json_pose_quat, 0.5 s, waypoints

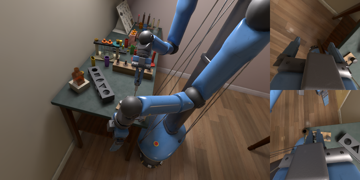R 363 62 991, 23 66 -72, 94 -34 -1, 13. L 511 281 865, 26 0 -97, 0 -100 0, 94. Base. Camera 552 532 1439, -26 -65 -71, -97 21 15
{"right": {"position": [0.363, 0.062, 0.991], "rotation": [0.219, -0.759, -0.531, -0.305], "gripper": 0.013}, "left": {"position": [0.511, 0.281, 0.865], "rotation": [0.001, -0.991, 0.001, -0.131], "gripper": 0.094}, "base": [0.000, 0.000, 0.000]}

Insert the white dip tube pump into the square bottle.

{"right": {"position": [0.520, -0.039, 1.053], "rotation": [0.137, -0.862, -0.362, -0.328], "gripper": 0.000}}
